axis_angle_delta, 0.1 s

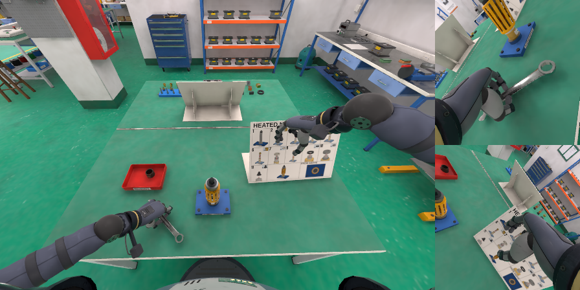R 469 -233 308, 0 1 -100, 87 50 1, 52, tips 15 13 124, 23 80 125, 7 81 125, -10 40 66, -21 39 60. L 324 223 14, 6 -5 -100, -75 66 -8, 6, tips 18 -32 107, 18 -61 108, 6 -44 64, -10 -41 57, -21 -41 52. Base. Head 0 48. Camera 129 0 686, 67 0 -74, 0 -100 0

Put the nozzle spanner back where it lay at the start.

right position: 0.0 0.0 0.0; gripper: 5.2; thumb: 0.0 0.0 0.0; index: 0.0 0.0 0.0; ring: 0.0 0.0 0.0; little: 0.1 0.0 -0.1
left position: 0.0 -0.1 1.1; gripper: 0.0; thumb: 0.0 -0.1 -0.2; index: 0.1 0.5 -0.3; middle: 0.0 0.0 0.3; ring: 0.0 -0.1 0.1; little: 0.0 0.0 0.1
base: 0.0 0.0 0.0
